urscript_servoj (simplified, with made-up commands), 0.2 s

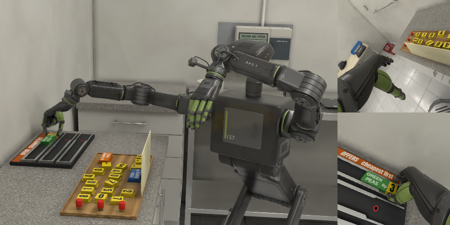R joints 98 96 -86 72 71 -66 44, 382 -740 34, 20 11 -97, 47 -89 -1, 21, tips 15 23 124, 15 72 125, 7 45 62, -10 42 56, -22 42 51. L joints 128 17 -83 95 92 -97 79, 427 -9 238, 0 0 -100, -100 0 0, 96, tips 15 12 123, 21 -106 124, 4 -106 125, -13 -107 122, -28 -104 102. Torso joints 278. Base. Camera 1713 714 671, -81 -53 -27, -55 83 3
right: servoj([1.7161, 1.6721, -1.4936, 1.2553, 1.2383, -1.1457, 0.7672])
right: rq_move(200)
right: set_thumb([0.015, 0.023, 0.124])
right: set_index([0.015, 0.072, 0.125])
right: set_middle([0.007, 0.045, 0.062])
right: set_ring([-0.010, 0.042, 0.056])
right: set_little([-0.022, 0.042, 0.051])
left: servoj([2.2314, 0.2884, -1.4476, 1.6612, 1.5977, -1.6964, 1.3764])
left: rq_move(0)
left: set_thumb([0.015, 0.012, 0.123])
left: set_index([0.021, -0.106, 0.124])
left: set_middle([0.004, -0.106, 0.125])
left: set_ring([-0.013, -0.107, 0.122])
left: set_little([-0.028, -0.104, 0.102])
set_torso([0.278])
set_base([0.000, 0.000, 0.0000])

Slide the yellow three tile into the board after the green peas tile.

right: servoj([1.7157, 1.6726, -1.4935, 1.2546, 1.2395, -1.1450, 0.7661])
right: rq_move(188)
right: set_thumb([0.015, 0.020, 0.124])
right: set_index([0.015, 0.074, 0.125])
right: set_ring([-0.010, 0.041, 0.056])
right: set_little([-0.021, 0.041, 0.051])
set_base([0.000, 0.000, -0.0001])
